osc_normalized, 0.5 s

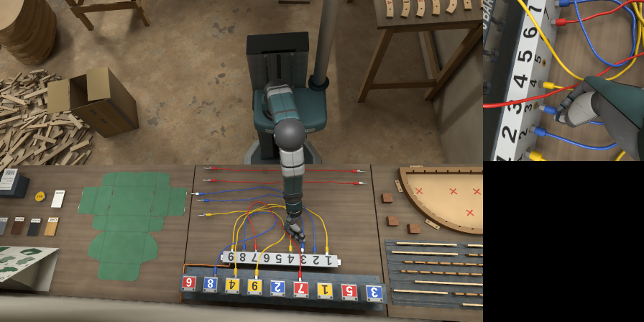R 580 96 34, 68 57 -45, 0 -62 -78, 0, tips 15 37 125, 17 55 126, 6 44 74. Base. Camera 755 30 1388, -37 -14 -92, -5 99 -14

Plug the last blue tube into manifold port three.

[0.125, 0.008, 0.016, 0.000, 0.000, 0.000, 1.00, 0.017, 0.139, -0.065, 0.024, -0.138, -0.070, 0.000, 0.003, -0.011, -0.002, 0.000, 0.001]
